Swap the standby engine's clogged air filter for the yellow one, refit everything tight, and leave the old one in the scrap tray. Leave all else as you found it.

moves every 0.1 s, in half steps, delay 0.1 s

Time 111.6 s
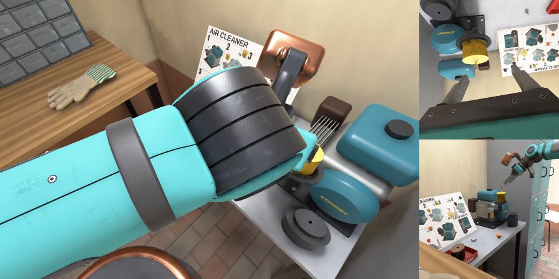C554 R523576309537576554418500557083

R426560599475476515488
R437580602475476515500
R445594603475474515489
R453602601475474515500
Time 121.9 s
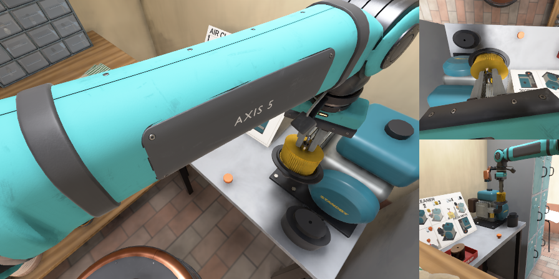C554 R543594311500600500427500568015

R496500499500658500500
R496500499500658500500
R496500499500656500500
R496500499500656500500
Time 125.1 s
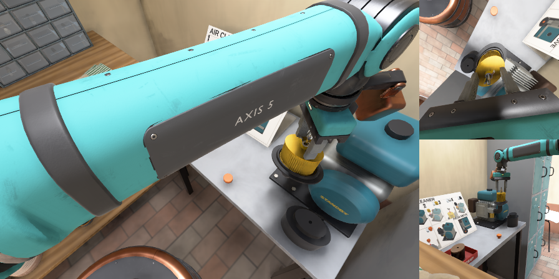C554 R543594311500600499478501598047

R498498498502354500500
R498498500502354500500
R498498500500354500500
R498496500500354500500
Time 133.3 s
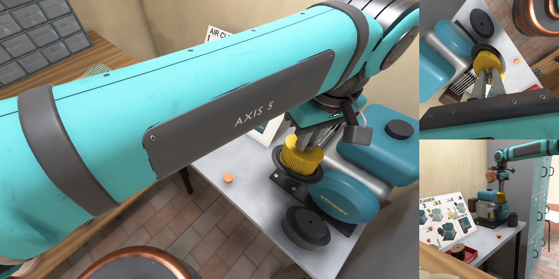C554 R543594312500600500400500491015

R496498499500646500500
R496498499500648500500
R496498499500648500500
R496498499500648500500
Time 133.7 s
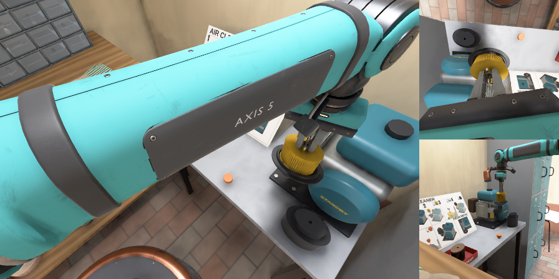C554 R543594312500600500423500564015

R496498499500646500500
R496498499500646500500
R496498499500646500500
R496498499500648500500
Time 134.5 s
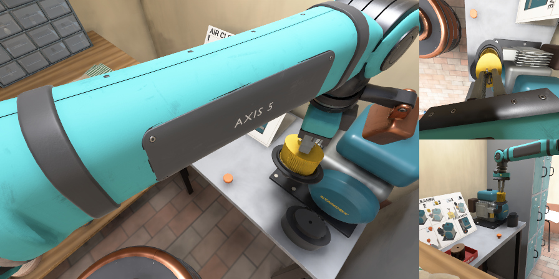C554 R543594311500600500561500579015

hold
hold
hold
hold
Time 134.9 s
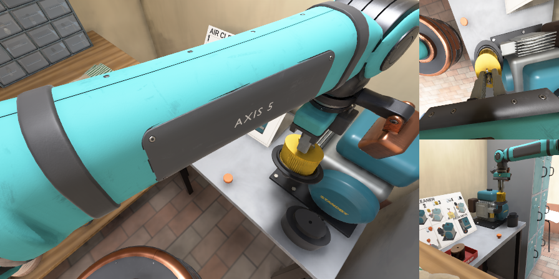C554 R543594311500600500573500569015

R496498501500500500532
hold
hold
hold
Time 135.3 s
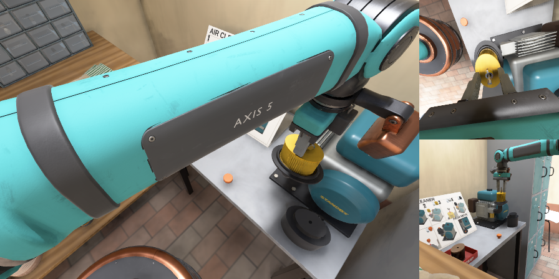C554 R543594311500600500573500569047

R498498498500488500500
R496498499500448500500
R496498499500406500500
R498498500500374500500
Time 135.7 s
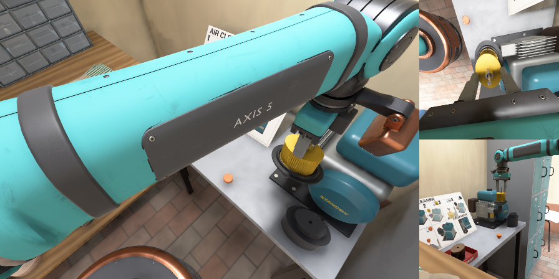C554 R543594311500600500558500582047

R498496500500360500500
R498496500500356500500
R498496498500354500500
R498496498500354500500
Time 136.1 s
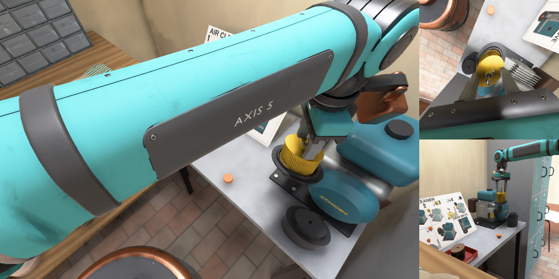C554 R543594312500600500486500599047

R498498498500354500500
R498498498500354500500
R498498498500354500500
R498496498500354500500
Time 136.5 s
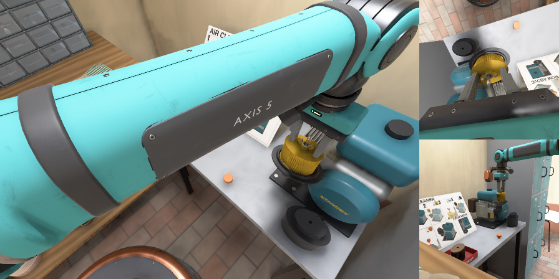C554 R543594311500600499420501560047

R498496500500354502500
R498496500500354502500
R498498500500354502500
R498498498500354500500
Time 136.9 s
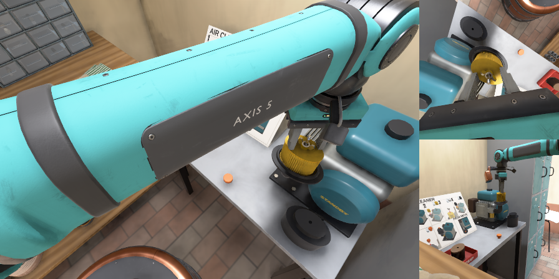C554 R543594312500600500401500485047

R498498498500368500500
R498496498500406500500
hold
hold
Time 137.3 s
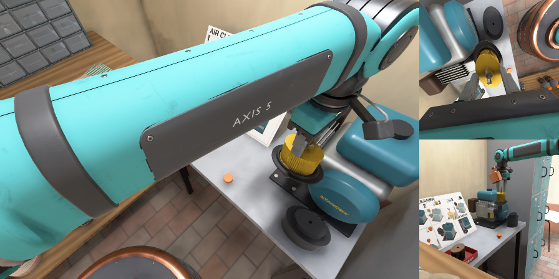C554 R543594311500600500426500433047

R498498500500494500460
hold
hold
hold
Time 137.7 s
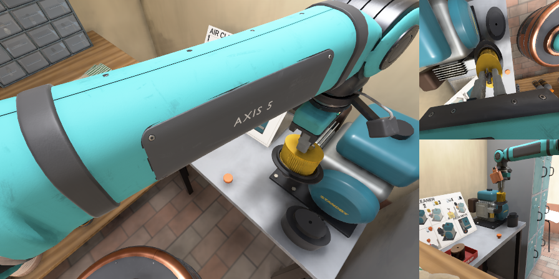C554 R543594312500600500427500431015

R496498499500514500500
R496498499500552500500
R496498499500594500500
R498498498500626500500
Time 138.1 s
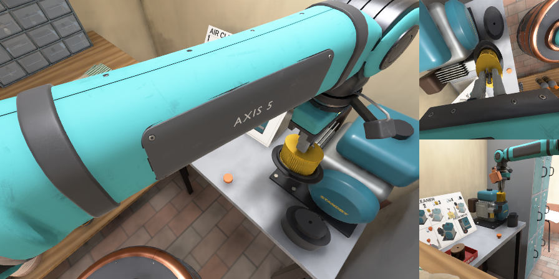C554 R543594312500600500415500447015

R496498499500640500500
R496498499500646500500
R496498499500646500500
R496498499500646500500
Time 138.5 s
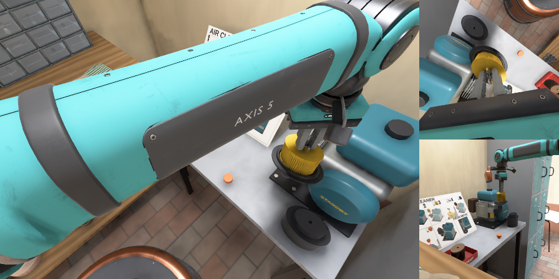C554 R543594312500600500402500520015

R496500499500646500500
R496500499500648500500
R496500499500648500500
R496500499500648500500
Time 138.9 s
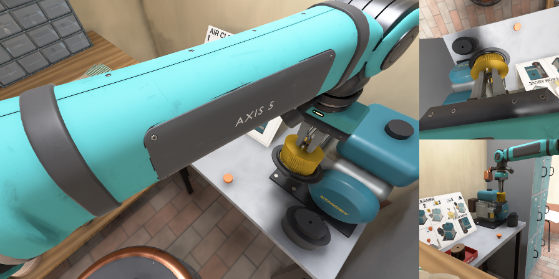C554 R543594311500600500445500583015

R496500499500648500500
R496500499500648500500
R496500499500646500500
R496500499500646500500
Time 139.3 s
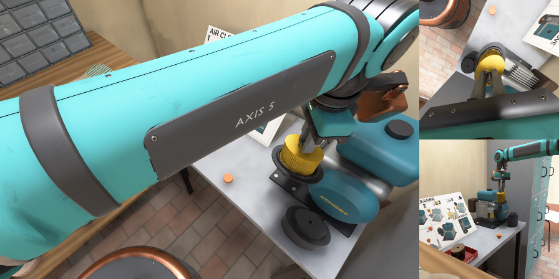C554 R543594311500600500520500598015

R496500499500634500500
R496500499500596500500
hold
hold
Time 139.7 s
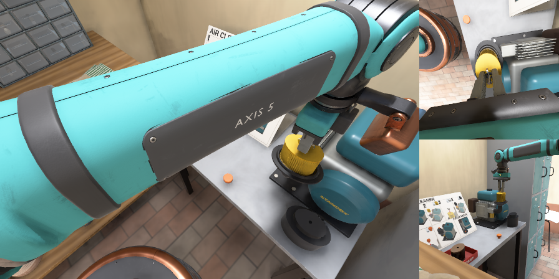C554 R543594311500600500571500571015

hold
hold
hold
R498498500
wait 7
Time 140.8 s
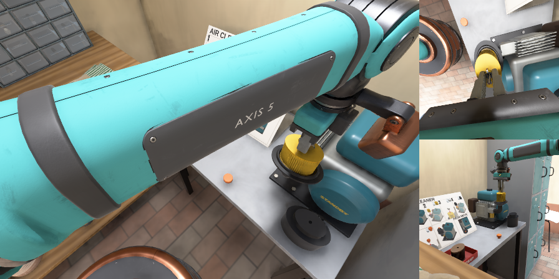C554 R543594311500600500573500569015

R498498500500500500532
hold
hold
hold
R498496498500498500500
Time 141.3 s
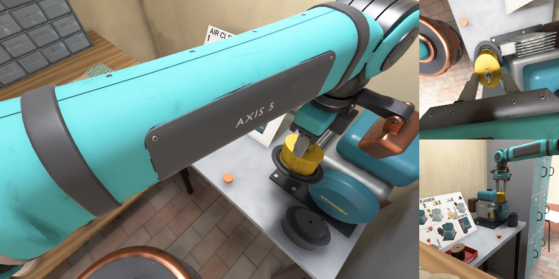C554 R543594312500600500573500569047

R496498499500466500500
R496498499500422500500
R496498499500384500500
R496498499500364500500
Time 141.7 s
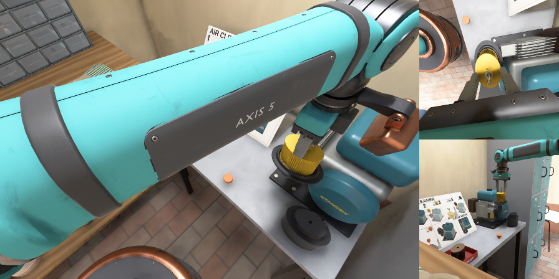C554 R543594312500600500556500583047

R496498499500358500500
R496498499500356500500
R498498500500354500500
R498496500502354500500
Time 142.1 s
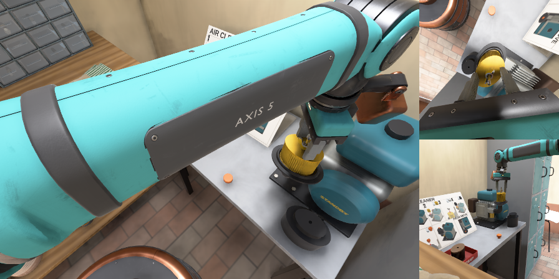C554 R543594311500600499484500599047

R498496500502354500500
R498496498502354500500
R498498498500354500500
R498498498500354500500
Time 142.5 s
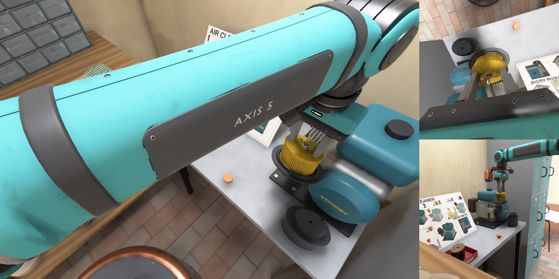C554 R543594312500600500419500558047

R498498500500354500500
R498496500500354500500
R498496498500354500500
R498496498500356500500
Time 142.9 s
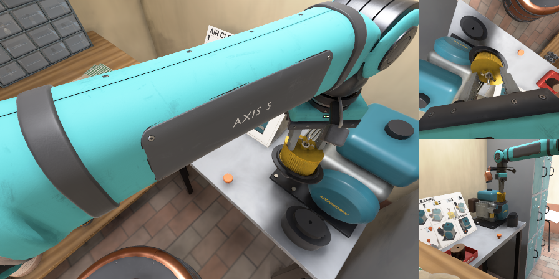C554 R543594312500600500401500484047

R498498498500388500500
hold
R498498500500470500500
R498498500500490500460
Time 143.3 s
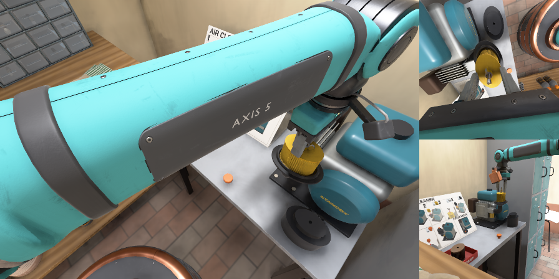C554 R543594311501600500426501433047

hold
hold
hold
R498496498500504500500
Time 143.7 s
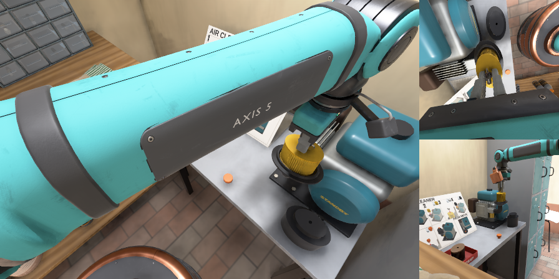C554 R543594312500600500428500431015

R498498498500536500500
R498498498500578500500
R498498498500616500500
R498498498500636500500
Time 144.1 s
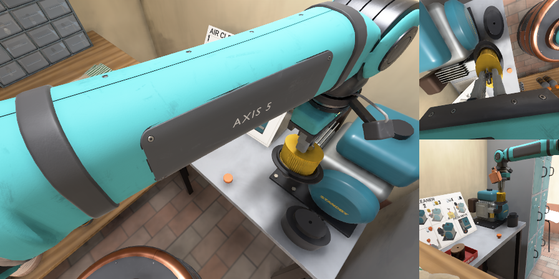C554 R543594312500600500414500449015

R498498498500642500500
R496498499500644500500
R496498499500646500500
R496498499500646500500
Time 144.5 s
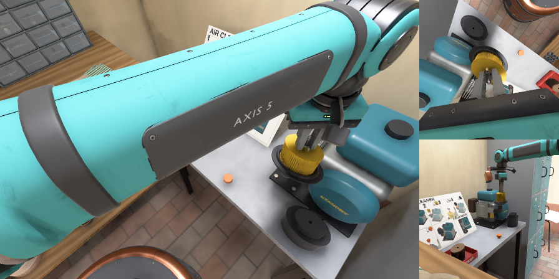C554 R543594312500600500402500522015

R496498499500646500500
R496498499500646500500
R496498499500646500500
R496498499500646500500
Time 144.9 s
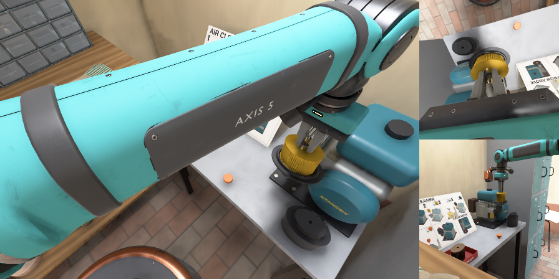C554 R543594312500600500446500584015

R496498499500646500500
R494498499500646500500
R494500499500646500500
R494500499500644500500
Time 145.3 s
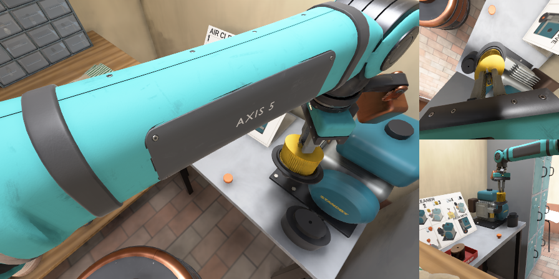C554 R543594311500600500522500598015

R494500499500612500500
R494500501500568500500
hold
R496498501500510500500
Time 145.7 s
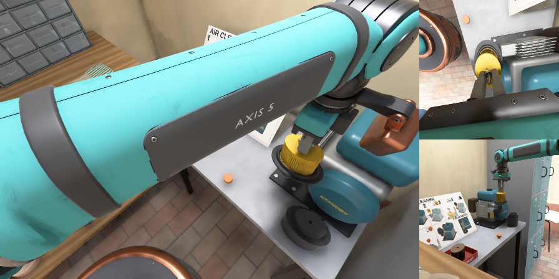C554 R543594311500600500571500570015

hold
hold
R498498500
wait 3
R498498500500500500500
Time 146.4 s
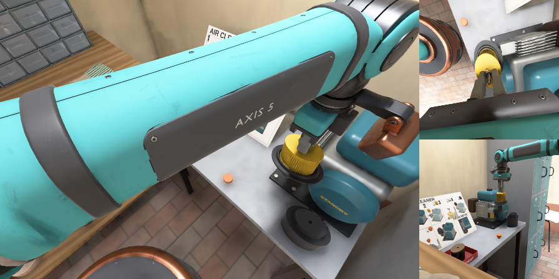C554 R543594311500600500573500568015

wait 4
R498498500500498500532
hold
hold
R498496498500500500500
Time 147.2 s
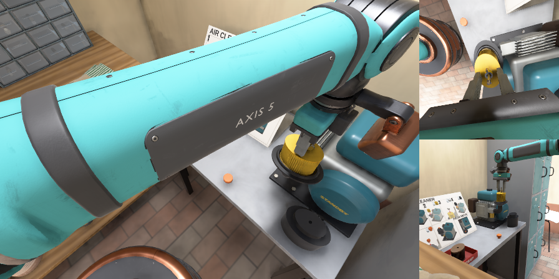C554 R543594312500600500573500568047

R496496499500480500500
R496498499500442500500
R494498499500402500500
R496498499500374500500
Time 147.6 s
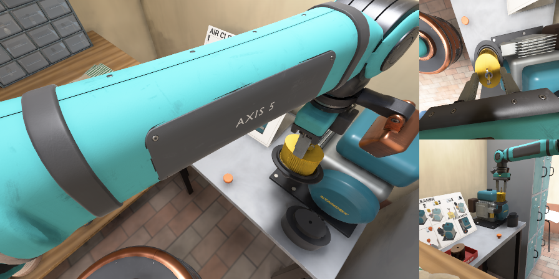C554 R543594311500600500562500579047

R496498501500364500500
R498498500500360500500
R498498500500360500500
R498496498502358500500
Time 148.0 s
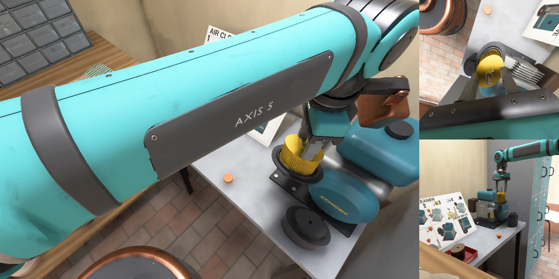C554 R543594312500600499495501600047

R498496498502358500500
R498496498502358500500
R498496498500360500500
R498498500500360500500
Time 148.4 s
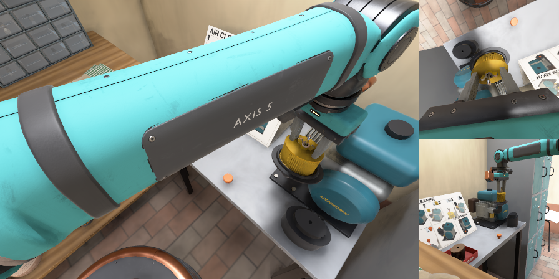C554 R543594311500600500427500568047

R498498500500360500500
R498498500500360500500
R498496498500378500500
R498496498500418500500
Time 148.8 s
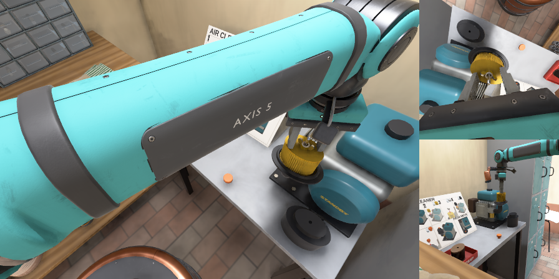C554 R543594312500600500400500500047

hold
hold
R498498500500496500460
hold
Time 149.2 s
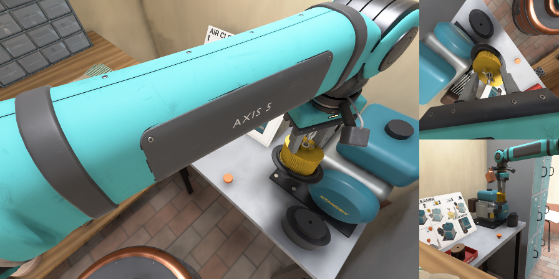C554 R543594311500600500403500474045

hold
hold
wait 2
R496498499500520500500
R496498499500560500500
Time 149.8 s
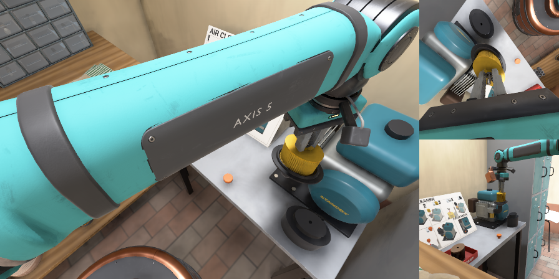C554 R543594312500600500403500474016

R496498499500602500500
R496498499500630500500
R496498499500642500500
R496498499500646500500
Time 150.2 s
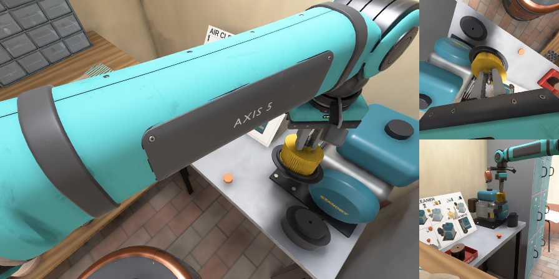C554 R543594312500600500403500524016

R496498499500648500500
R496498499500648500500
R496500499500648500500
R496500499500648500500
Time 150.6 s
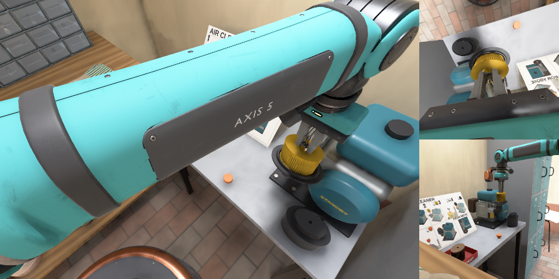C554 R543594311500600500448500586016

R496500499500648500500
R496500499500648500500
R496500499500648500500
R496500499500648500500
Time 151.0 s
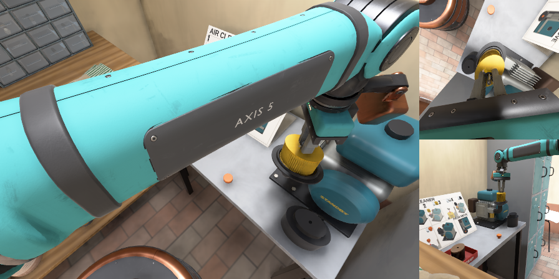C554 R543594311500600500524500597016

R496500499500638500500
R496500501500618500500
R496500501500594500500
R496500501500572500500
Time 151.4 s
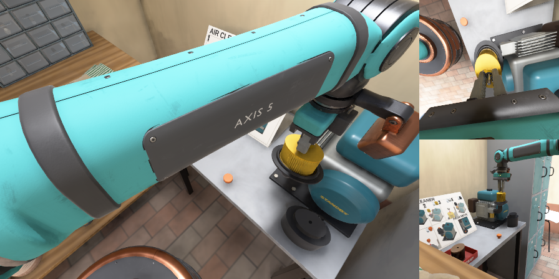C554 R543594311500600500581500558016

R496500501500550500500
R496500501500530500500
hold
hold
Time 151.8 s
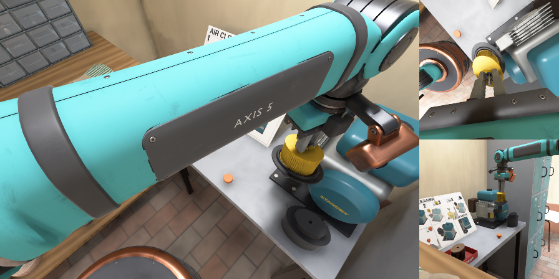C554 R543594311500600500593500536016

hold
hold
R498498500500500500500
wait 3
R498498500500500500516
hold
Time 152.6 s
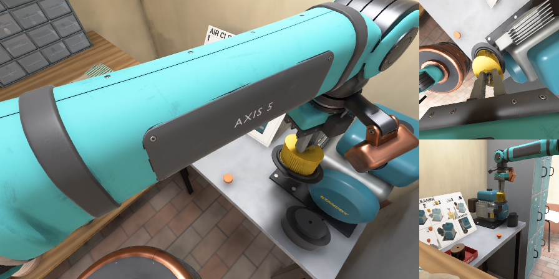C554 R543594311500600500594500535017

hold
R496496499
hold
R496484499500502500500
R496468499500504500500
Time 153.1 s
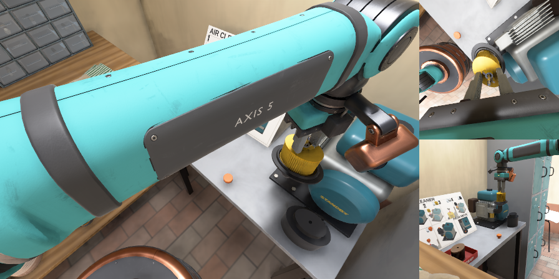C554 R543594312500600500594500535032

R495440497498494498500
R494416491491482498500
R490396482487468495500
R486388472482460491500
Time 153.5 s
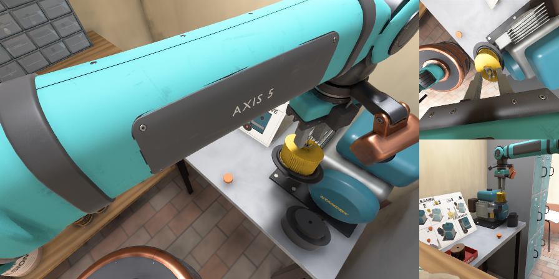C554 R543586311501600498592500538032

R480390459482456489500
R471394447482454489500
R466404433483454487500
R460412422483454487507
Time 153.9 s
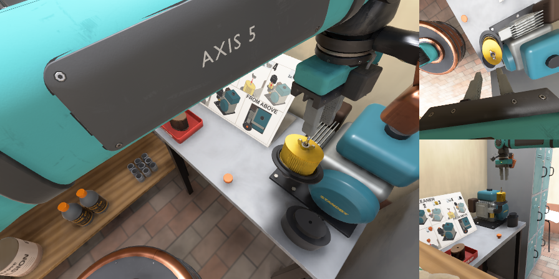C554 R540569305508599489581500559032

R456424413485454485500
R453438407485454485509
R452454402487454484500
R449468398486456482508
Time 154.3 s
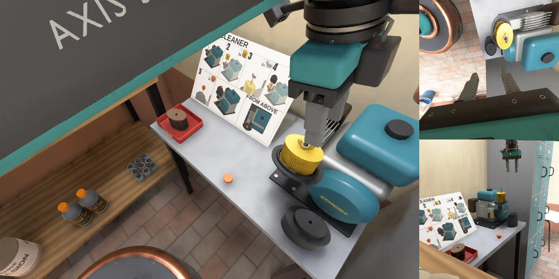C554 R534558291519597485564500577048

R450486396488456482500
R452502395488454480509
R459526398490454480500
R465546405492454479508
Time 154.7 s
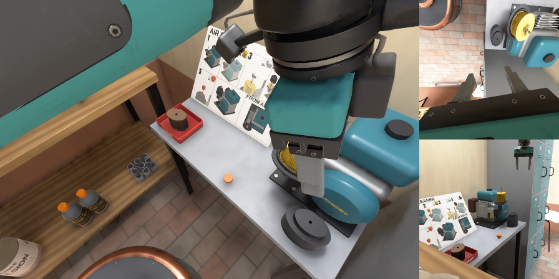C554 R527556275532594485543500590065

R476568419492454479500
R487584433494454479509
R499598453496454478500
R510606467498454478508
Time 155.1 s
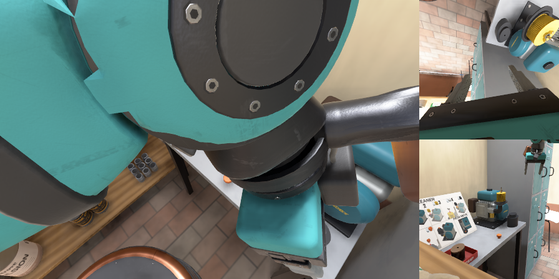C554 R524566263545589491519500598082

R520610486498454478500
R526612499500454478508
R533612510502456477500
R537610519504456479503
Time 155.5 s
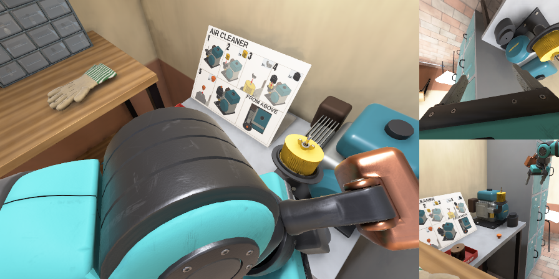C554 R527584261555583503494501600098

R540608527506454478500
R541606532506454478500
R542604538508454478500
R545600542508454480500
